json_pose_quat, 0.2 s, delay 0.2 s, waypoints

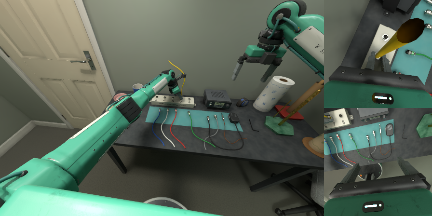R 621 -308 349, 0 0 -100, 0 -100 0, 110. L 822 -49 61, 12 -49 -86, -97 -24 0, 17. Camera 138 8 597, 71 9 -70, 12 -99 0
{"right": {"position": [0.621, -0.308, 0.349], "rotation": [0.000, -1.000, 0.000, 0.001], "gripper": 0.110}, "left": {"position": [0.822, -0.049, 0.061], "rotation": [0.162, 0.759, -0.596, 0.205], "gripper": 0.017}}

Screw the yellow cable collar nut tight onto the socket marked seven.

{"right": {"position": [0.622, -0.308, 0.349]}, "left": {"position": [0.823, -0.048, 0.061], "rotation": [0.151, 0.778, -0.571, 0.212], "gripper": 0.025}}
